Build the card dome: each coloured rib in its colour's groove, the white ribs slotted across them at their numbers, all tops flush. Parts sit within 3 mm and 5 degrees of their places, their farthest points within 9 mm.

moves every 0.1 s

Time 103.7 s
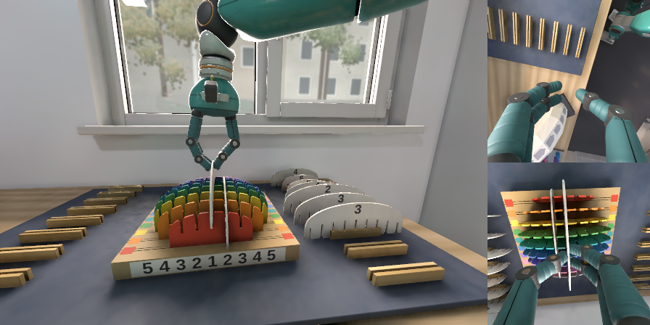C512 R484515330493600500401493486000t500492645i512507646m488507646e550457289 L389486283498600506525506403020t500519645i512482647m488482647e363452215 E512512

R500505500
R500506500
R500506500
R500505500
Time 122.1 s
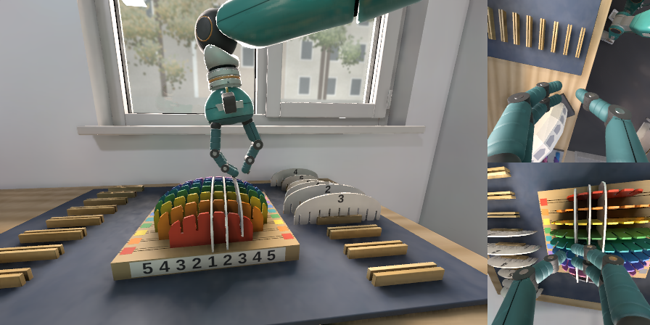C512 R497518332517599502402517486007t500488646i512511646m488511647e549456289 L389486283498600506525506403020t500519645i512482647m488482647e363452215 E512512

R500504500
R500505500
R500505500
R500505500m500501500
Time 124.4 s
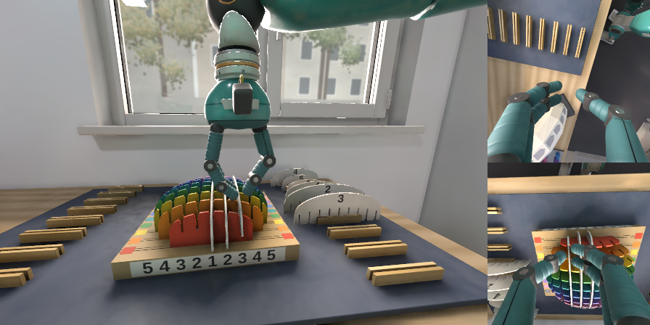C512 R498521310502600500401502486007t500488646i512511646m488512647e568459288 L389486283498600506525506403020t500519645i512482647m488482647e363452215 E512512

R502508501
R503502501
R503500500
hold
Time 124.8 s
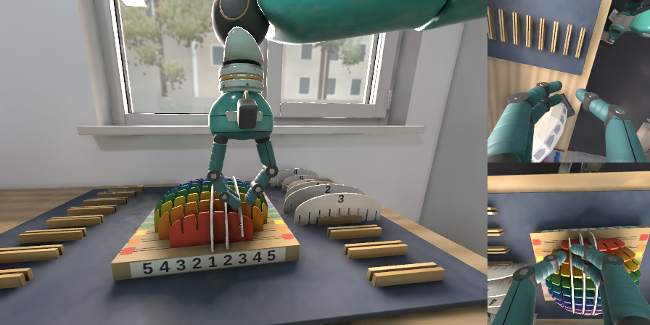C512 R499523310502600500401502486007t500488646i512511646m488512647e569460288 L389486283498600506525506403020t500519645i512482647m488482647e363452215 E512512

R500500500
R498500500
R497500500
R497500500
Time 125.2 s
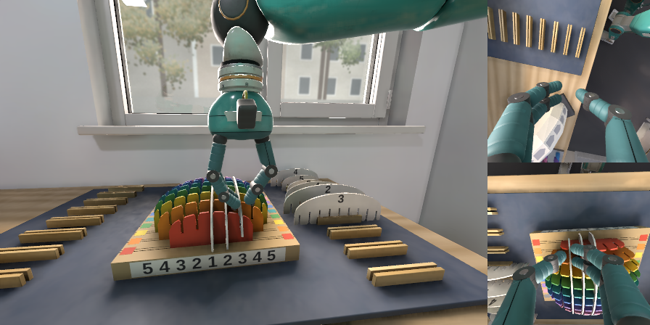C512 R498523310502600500401502486007t500488646i512511646m488512647e569460288 L389486283498600506525506403020t500519645i512482647m488482647e363452215 E512512

hold
hold
R500498500
R500489500500500499500
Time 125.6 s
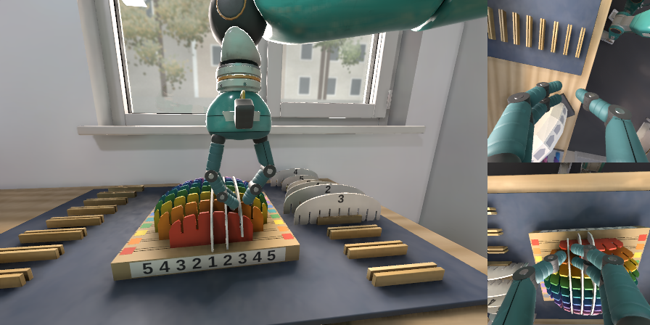C512 R498523310502600500401502486007t500488646i512511646m488512647e568460288 L389486283498600506525506403020t500519645i512482647m488482647e363452215 E512512

R500480501500500498500
R499479509501500496500
R498482519501500495500
R498490529500500495500
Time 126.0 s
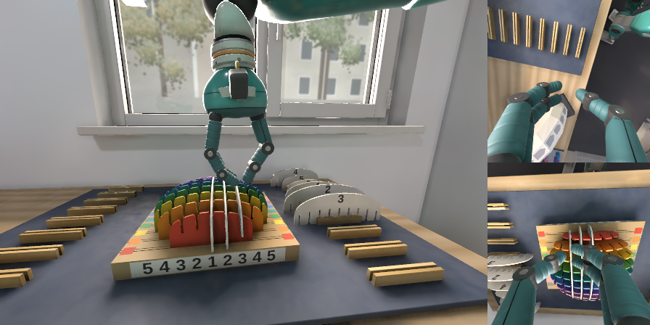C512 R498515314507600501401507486007t500488646i512511646m488512647e564455288 L389486283498600506525506403020t500519645i512482647m488482647e363452215 E512512

R498496536501500496500
R497500539501500496500
R497502536501500496500
R498509524501500496500
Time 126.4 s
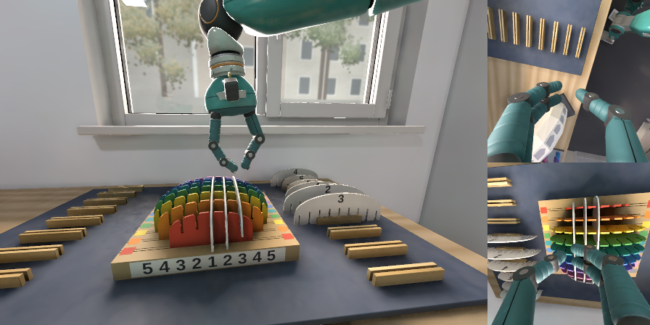C512 R497514330513599501402513486007t500488646i512511646m488512647e552455289 L389486283498600506525506403020t500519645i512482647m488482647e363452215 E512512

R499515510502500497500
R500512502
R501505500501500499500
hold
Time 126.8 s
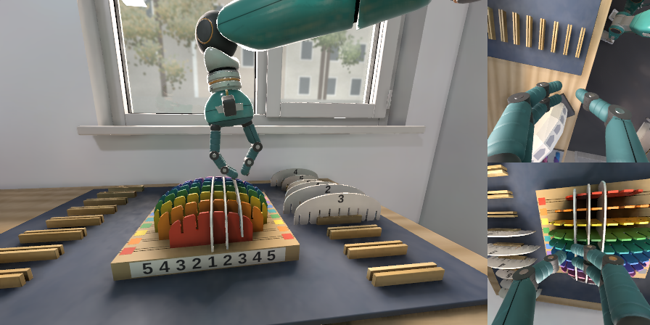C512 R497519332516599502402516486007t500488646i512511646m488512647e549458289 L389486283498600506525506403020t500519645i512482647m488482647e363452215 E512512

hold
hold
R500501500
R500503500
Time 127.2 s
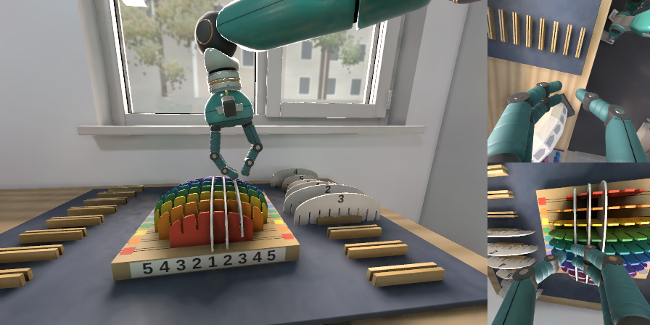C512 R497519332516599503402516486007t500488646i512511646m488512647e549458289 L389486283498600506525506403020t500519645i512482647m488482647e363452215 E512512

R500505500
R500505500e500499500
R500505500
R500506500
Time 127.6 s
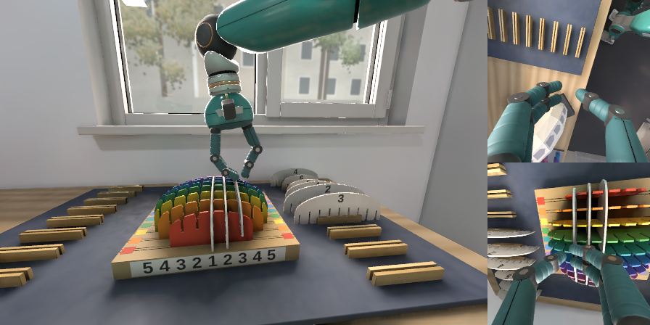C512 R497520332516599503402516486004t500488646i512509645m488509646e549457289 L389486283498600506525506403020t500519645i512482647m488482647e363452215 E512512

R501507500i500503502
R501508500i500504503m500504502
R501500501i500506503m500505502
hold
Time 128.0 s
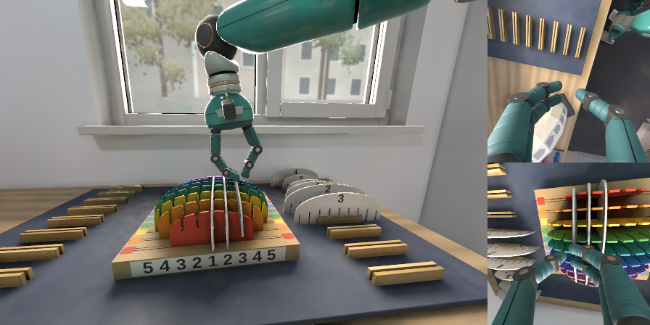C512 R497519332516599502402516486005t500488646i512509646m488510646e549457289 L389486283498600506525506403020t500519645i512482647m488482647e363451215 E512512

Ri500507503m500505502
R500502500
hold
Ri500506502m500503501
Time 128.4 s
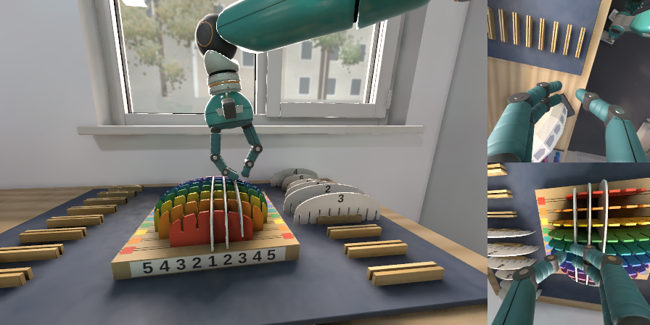C512 R497519332516599502402516486006t500488646i512510646m488511647e549457289 L389486283498600506525506403020t500519645i512482647m488482647e363452215 E512512

R499502500
R495500499500500498500
R492500498500500497500
R493505498500500496500
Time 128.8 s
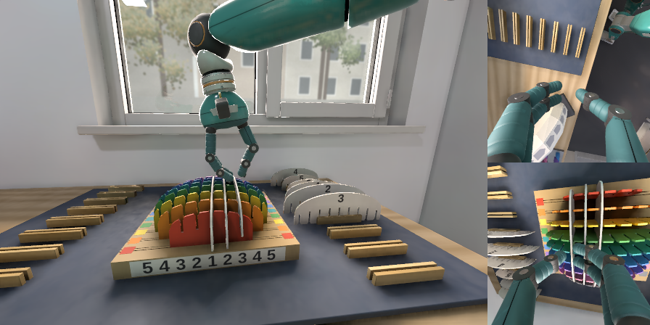C512 R495519332519598502403519486010t500488646i512515648m488514647e546457289 L389486283498600506525506403020t500519645i512482647m488482647e363451215 E512512

R497507500500500496500i500499500m500498500
R499505500i500496499m500498499
Ri500497499
Rm500499499
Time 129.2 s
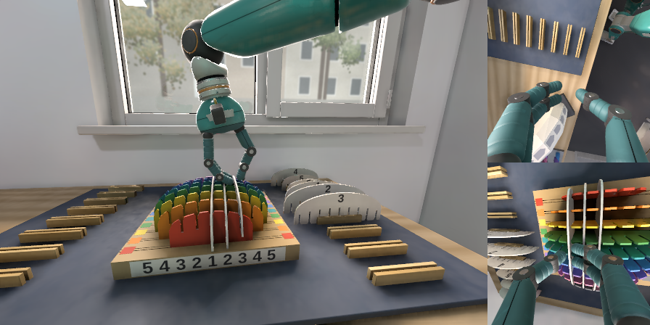C512 R494521332522598502403522486007t500488646i512512647m488512647e543458288 L389486283498600506525506403020t500519645i512482647m488482647e363451215 E512512

hold
hold
R502500501
R504500501
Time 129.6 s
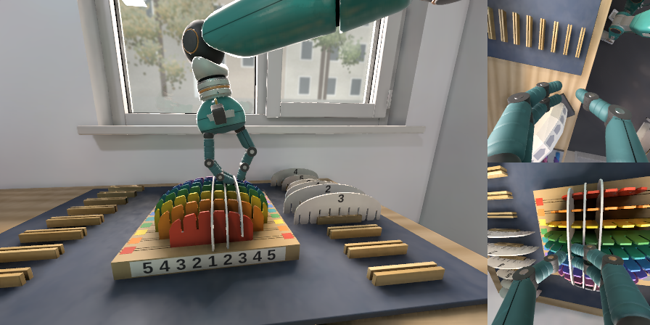C512 R495521332522598502403522486007t500488646i512512647m488511646e543458288 L389486283498600506525506403020t500519645i512482647m488482647e363452215 E512512

hold
hold
R502501500
Ri500497499
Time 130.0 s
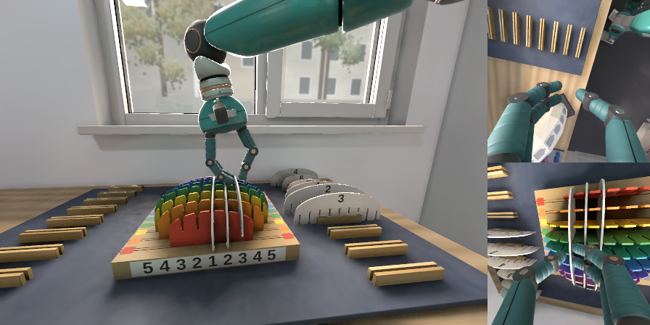C512 R495521332522598502403522486008t500488646i512514647m488512646e544458288 L389486283498600506525506403020t500519645i512482647m488482647e363452215 E512512

hold
Ri500496499
Ri500495498
hold
Ri500494498
hold
